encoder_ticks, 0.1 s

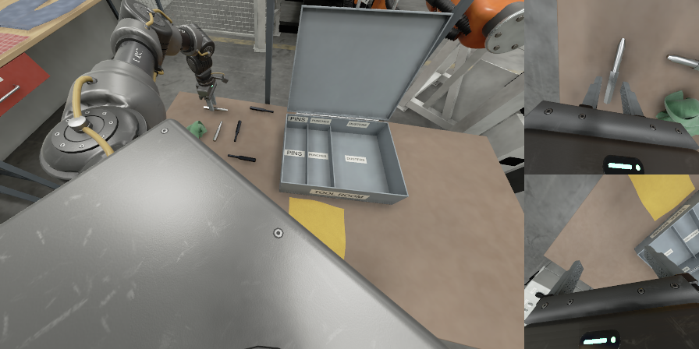R joints 151 36 -128 125 -65 40 171, 408 -276 1212, 0 0 -100, 0 100 0, 110. L joints 88 61 -129 51 -55 24 -149, 462 695 848, 0 0 -100, -84 -54 0, 34. Torso joints 779. Base. Head 42 62. Camera 98 43 1456, 35 32 -88, 67 -74 0
3766,2459,587,3471,1304,2499,3994,110,3048,2738,576,2632,1419,2316,355,34,779,0,0,2048,2526,2752

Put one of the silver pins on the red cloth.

3766,2459,587,3470,1304,2499,3994,110,3036,2733,578,2624,1428,2320,357,34,779,0,0,2048,2526,2752
